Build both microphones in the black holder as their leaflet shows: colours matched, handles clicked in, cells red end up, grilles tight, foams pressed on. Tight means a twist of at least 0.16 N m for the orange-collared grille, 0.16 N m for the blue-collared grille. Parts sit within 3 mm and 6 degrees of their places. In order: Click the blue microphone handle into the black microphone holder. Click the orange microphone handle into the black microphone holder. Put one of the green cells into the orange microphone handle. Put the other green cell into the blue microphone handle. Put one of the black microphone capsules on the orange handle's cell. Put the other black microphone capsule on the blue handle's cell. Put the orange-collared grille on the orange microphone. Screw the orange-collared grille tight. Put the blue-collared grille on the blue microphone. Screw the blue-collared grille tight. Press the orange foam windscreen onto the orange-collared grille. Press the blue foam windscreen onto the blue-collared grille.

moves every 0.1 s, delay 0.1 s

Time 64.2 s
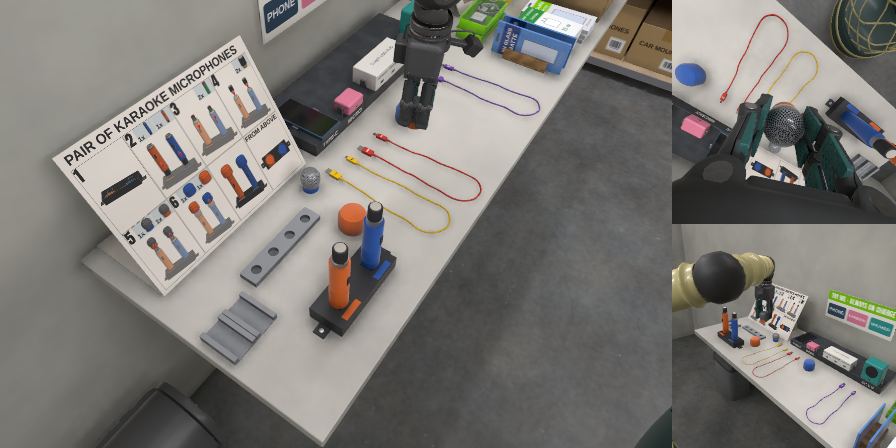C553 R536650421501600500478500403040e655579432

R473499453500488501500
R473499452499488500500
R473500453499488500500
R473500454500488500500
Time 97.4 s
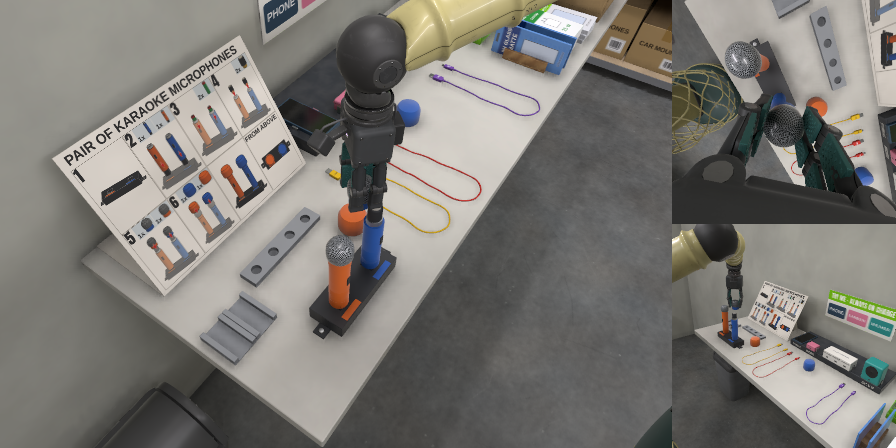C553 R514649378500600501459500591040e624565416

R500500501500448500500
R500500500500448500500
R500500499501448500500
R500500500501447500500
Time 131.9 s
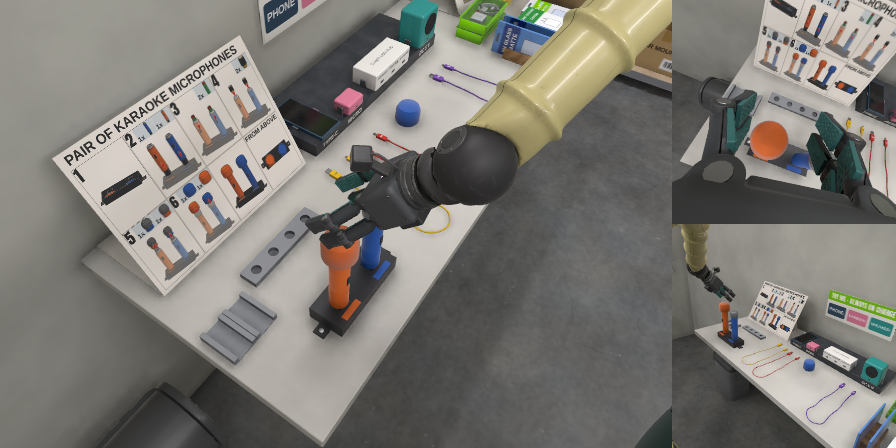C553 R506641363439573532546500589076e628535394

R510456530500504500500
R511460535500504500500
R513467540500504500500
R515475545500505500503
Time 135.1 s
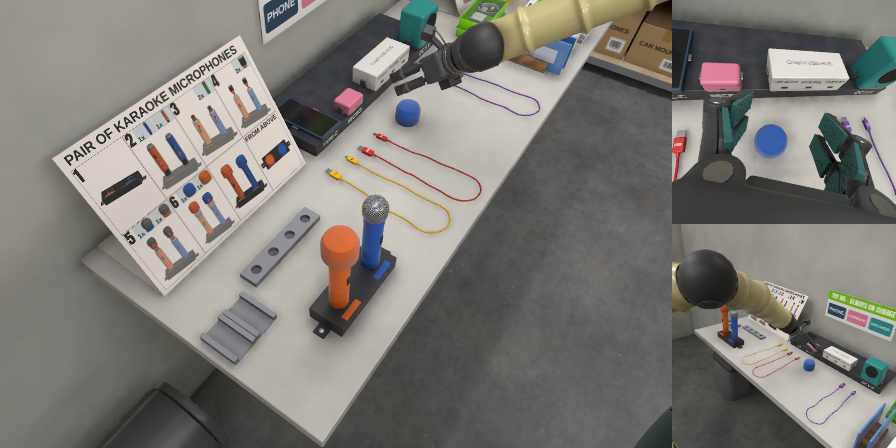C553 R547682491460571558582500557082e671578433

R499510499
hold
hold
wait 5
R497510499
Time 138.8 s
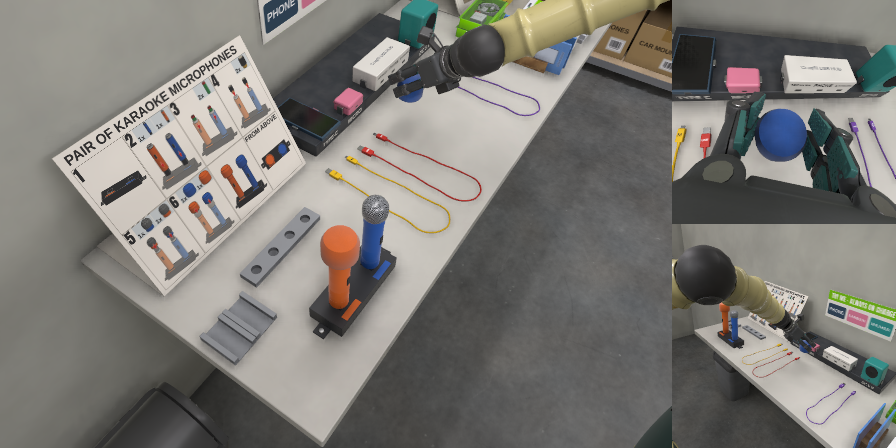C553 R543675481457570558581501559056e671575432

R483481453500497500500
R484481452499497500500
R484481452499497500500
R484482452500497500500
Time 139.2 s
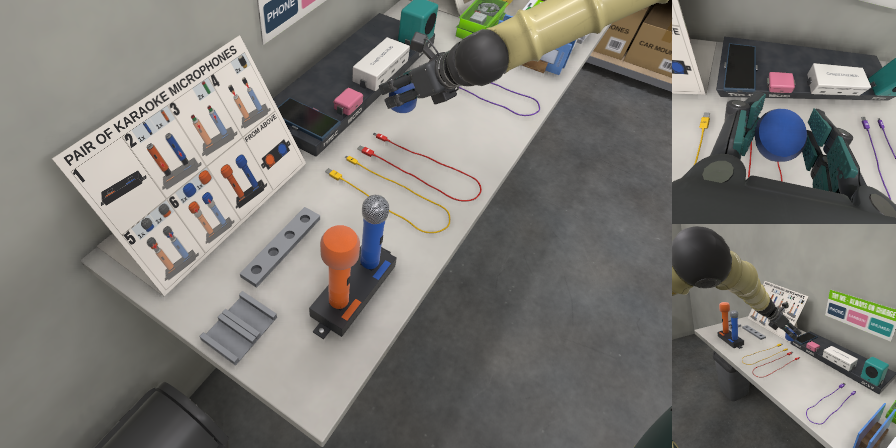C553 R537666460455570556578500563056e667567428

R484482453500497500500
R484482453500497500500
R484482453500497500500
R484483452500497500500
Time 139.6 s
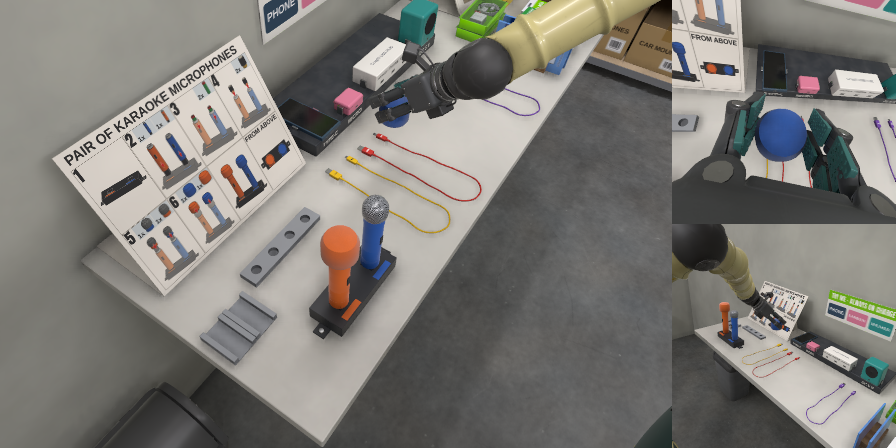C553 R530658440453570554575500566056e662560424

R484484452499497500500
R483486451499496500500
R484487452500497500500
R484488451500497500500
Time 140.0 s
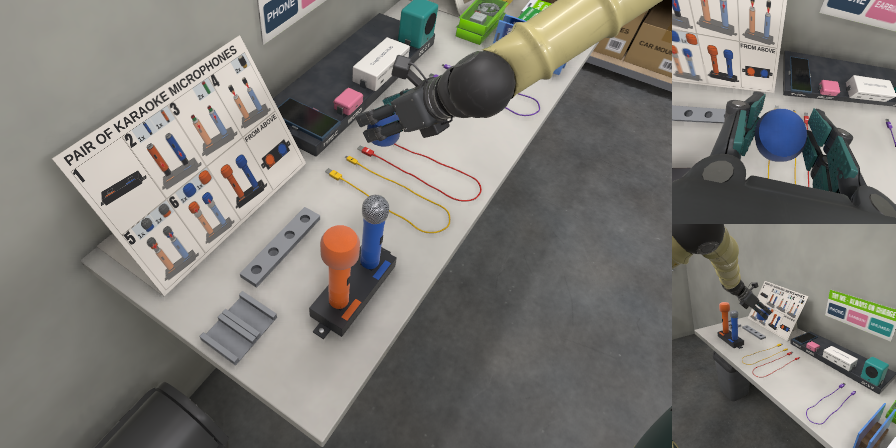C553 R522650416450570551572501570056e651552417

R484490452500497499500
R486493457500497499500
R488495463500498500500
R491496472
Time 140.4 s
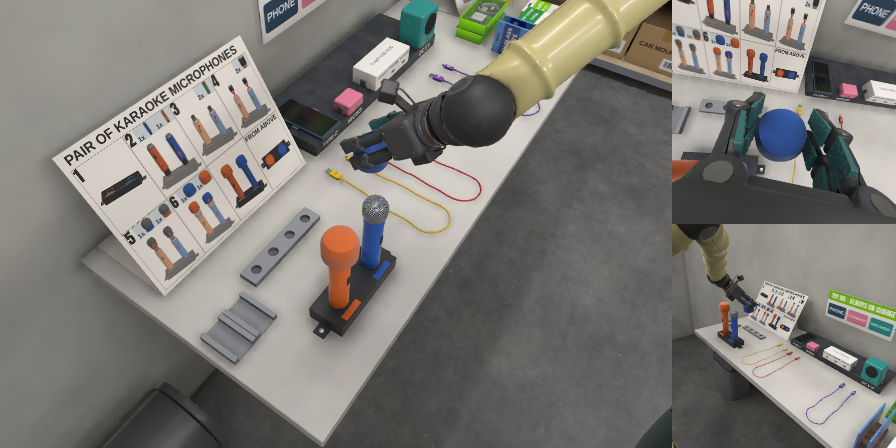C553 R516646397448570550569500572056e640547410

R493498481499498500500
R496499490
hold
hold
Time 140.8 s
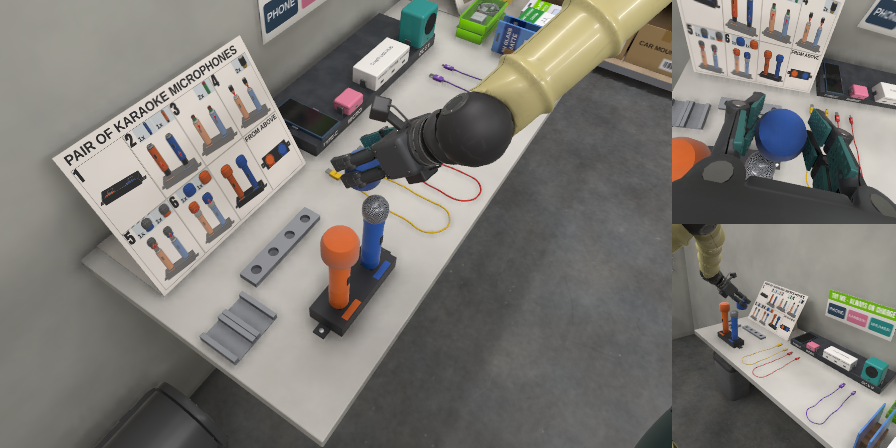C553 R514646389447570548568500574056e638546408

hold
hold
R506501491
R511503482501500501500
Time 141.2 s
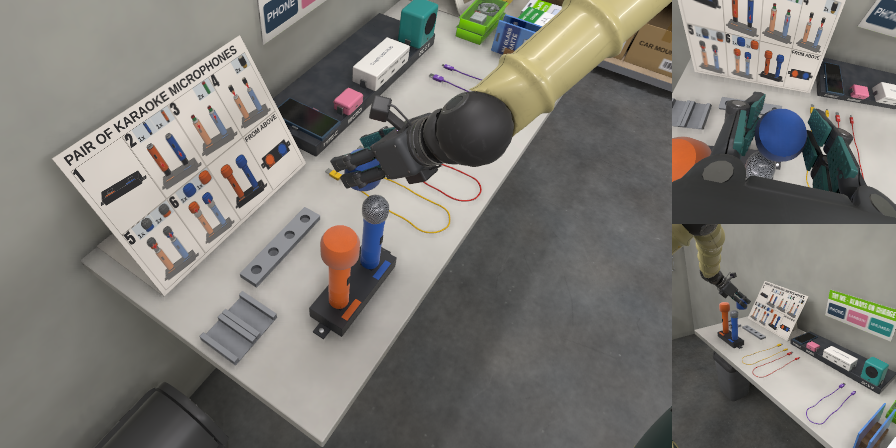C553 R515646388447570548567500574056e638545408

R513504479
R510505481
R506508489
R502510496
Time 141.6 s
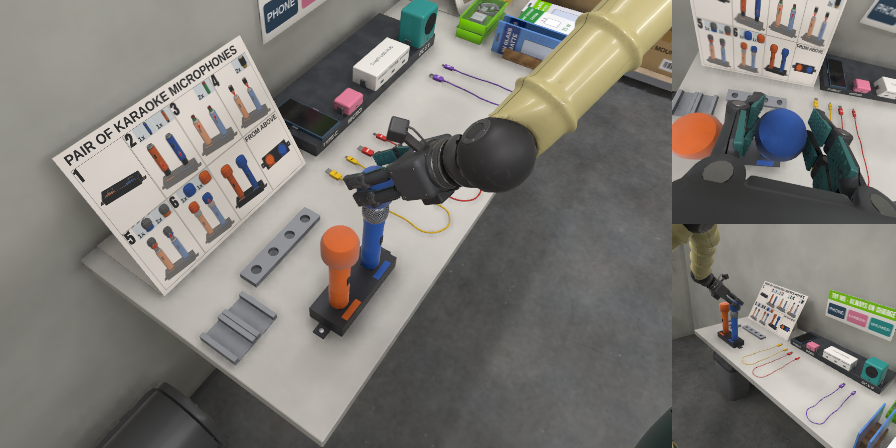C553 R519648381447569549567500574056e636545407

R500512499
R500511499
R500507499
hold
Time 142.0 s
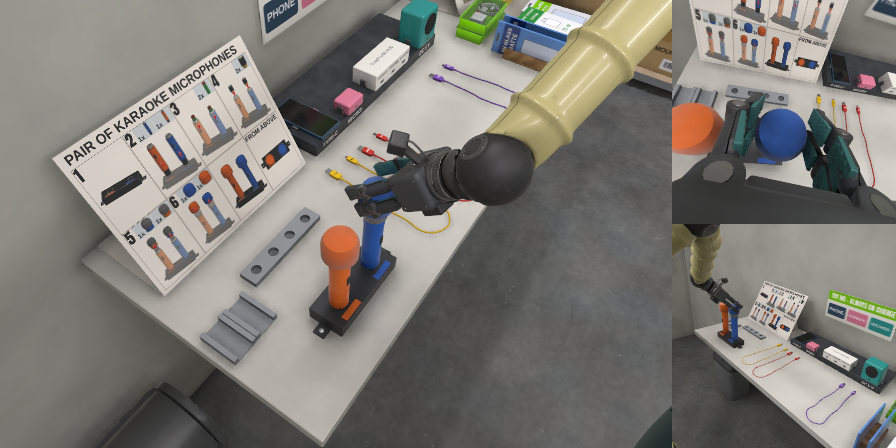C553 R519652381447569548567500574056e634547408

R500500500
hold
R500501500
R500507500
R500512500
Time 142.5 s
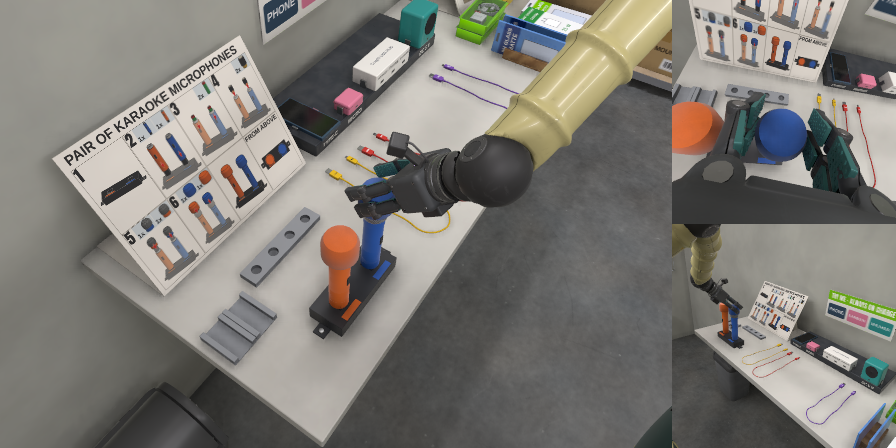C553 R519653381447569548567500574056e634547408

R499513500
R500511500
hold
R500504500
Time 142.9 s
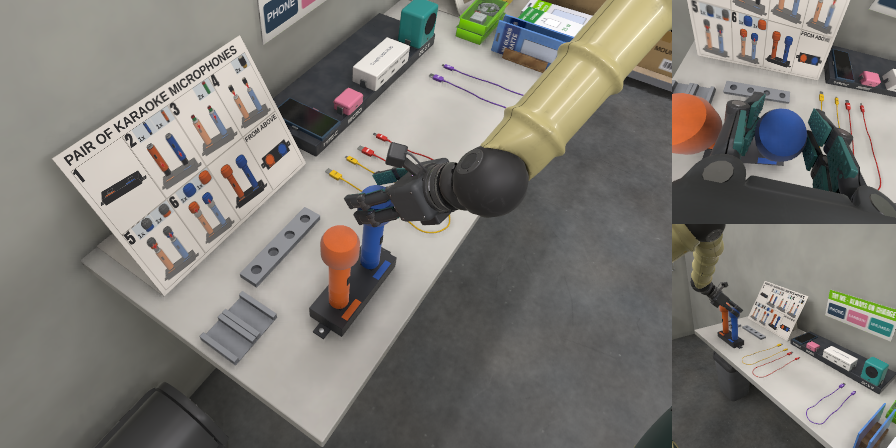C553 R519657381446569549567500574056e632550409

hold
hold
R500502500499501500515
R500501500
R499499500
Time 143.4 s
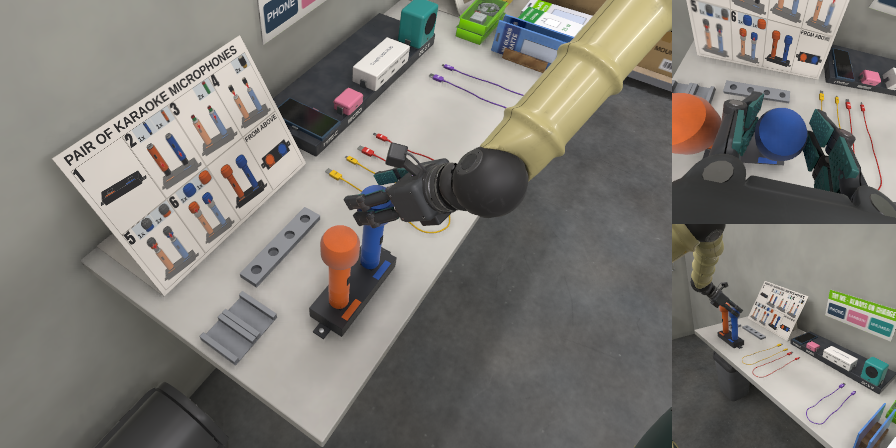C553 R519657381447569549568501573068e632550409

R500498500
hold
hold
hold
hold
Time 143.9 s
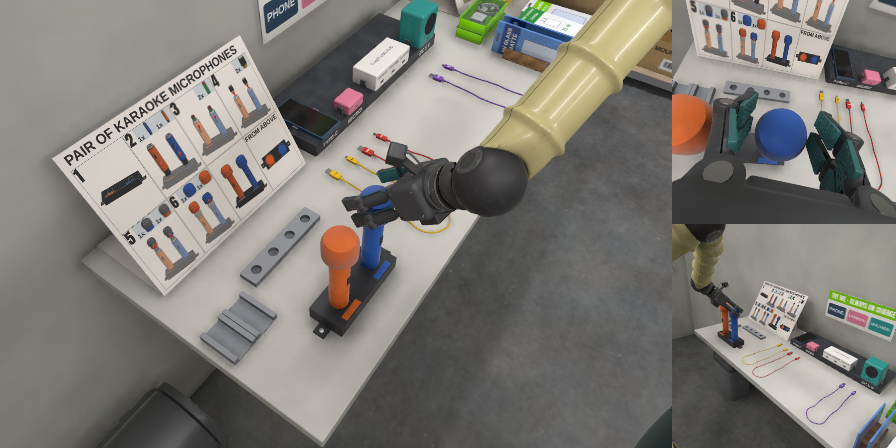C553 R519657381447570548568501573072e632550409

R500490499
R500480499
R503471497e515481490
R506467494
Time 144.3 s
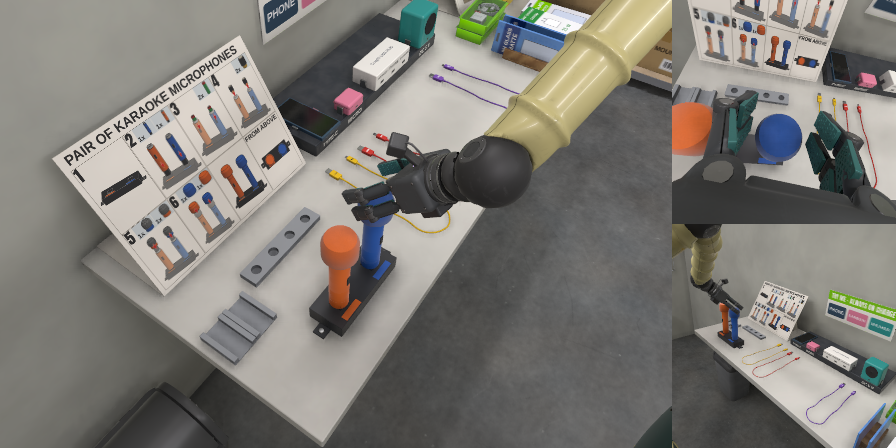C553 R519651381447570549568501573072e634547408

R513467486
R521472480
R523478479
R519483482
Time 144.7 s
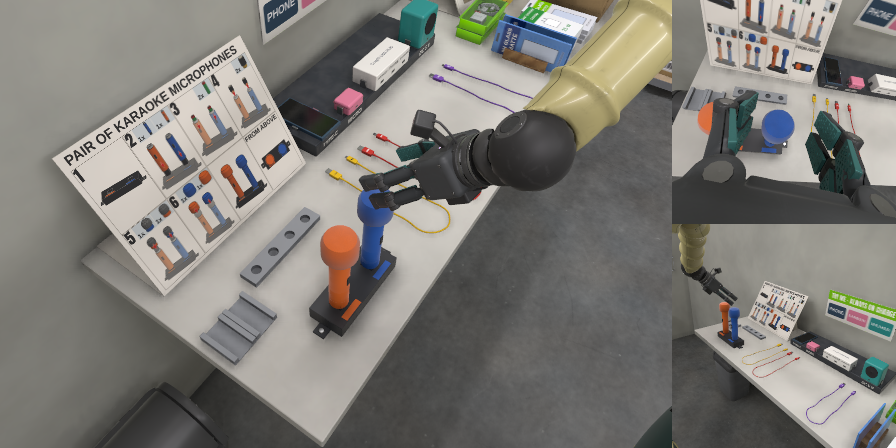C553 R526638374447569548568501573072e643538403

R514487487
R509491490
R505496495
hold
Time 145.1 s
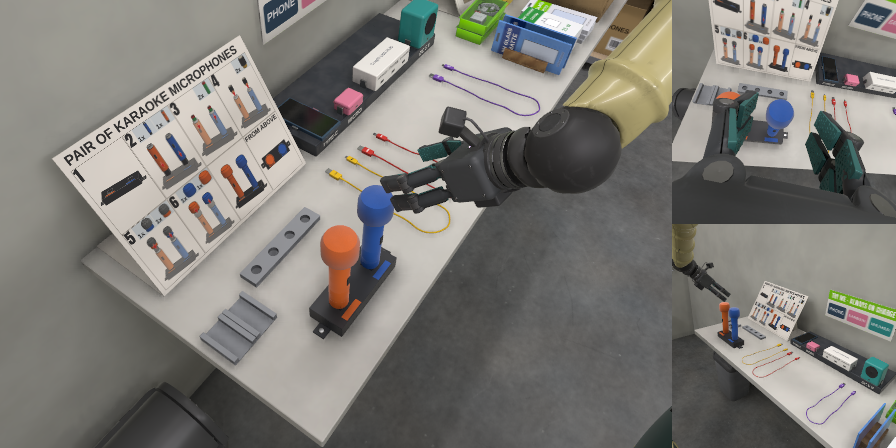C553 R532633369447569549568501573072e648533400

hold
hold
hold
hold
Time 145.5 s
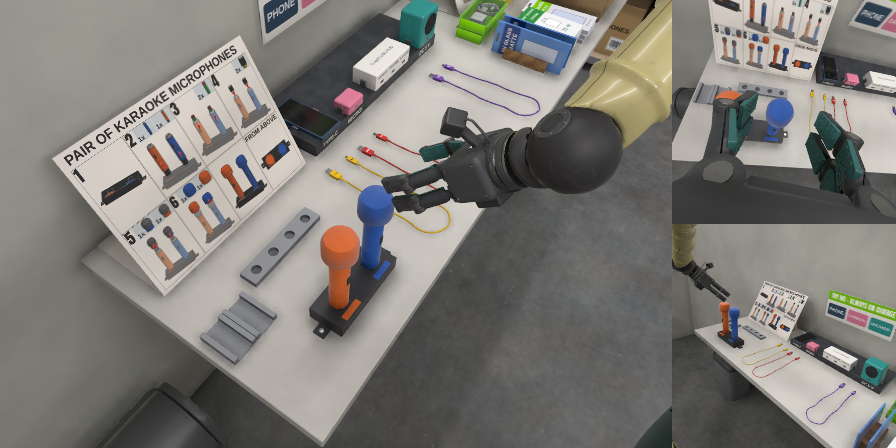C553 R532633369447570549568501573072e648533400

hold
hold
hold
hold
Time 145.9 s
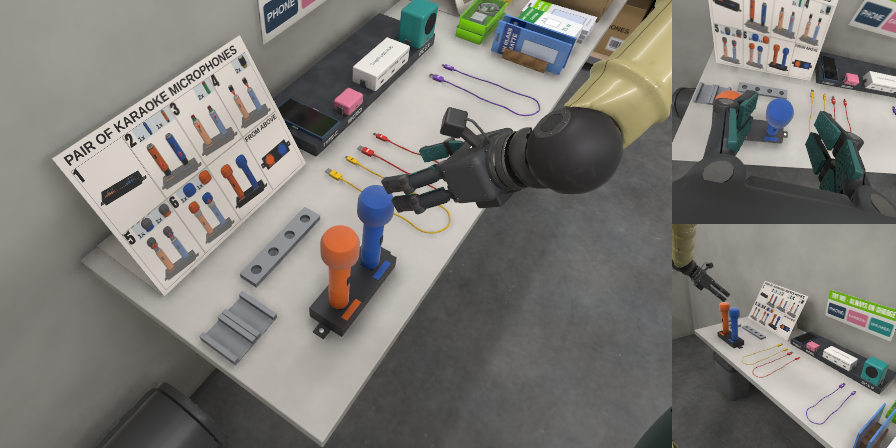C553 R532633369447570549568501573072e648533400

hold
hold
hold
hold
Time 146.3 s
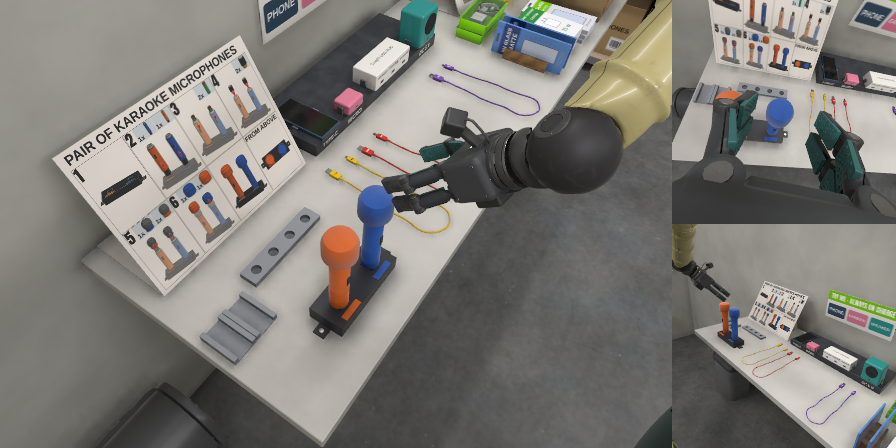C553 R532633369447570549568501573072e648533400

done
